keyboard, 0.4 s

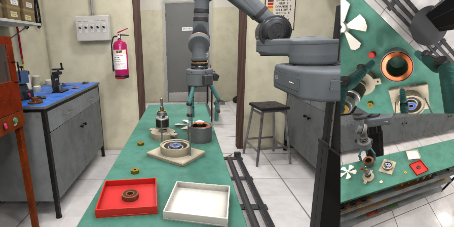R 107 289 1044, 0 100 0, 99 0 -14, 112. Base. Camera 1232, -1 24 97, 100 3 0

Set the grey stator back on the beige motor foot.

> a1 f32
